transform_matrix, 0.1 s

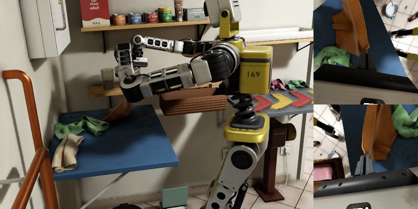R 551 -159 189, -5 30 -95, 77 62 16, 4. L 493 26 189, 8 -27 -96, -98 17 -13, 3. Base. Camera -184 1299 588, 37 -87 -31, -92 -38 -5
right matrix: -0.639 0.768 -0.047 0.551 0.724 0.621 0.299 -0.159 0.259 0.157 -0.953 0.189; gripper: 0.004
left matrix: -0.198 -0.977 0.082 0.493 -0.947 0.169 -0.274 0.026 0.253 -0.132 -0.958 0.189; gripper: 0.003
base: 0.000 0.000 0.000

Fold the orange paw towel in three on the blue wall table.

right matrix: -0.532 0.845 -0.056 0.545 0.786 0.517 0.340 -0.152 0.316 0.137 -0.939 0.213; gripper: 0.000
left matrix: -0.158 -0.985 0.066 0.495 -0.941 0.130 -0.312 0.037 0.299 -0.112 -0.948 0.213; gripper: 0.005
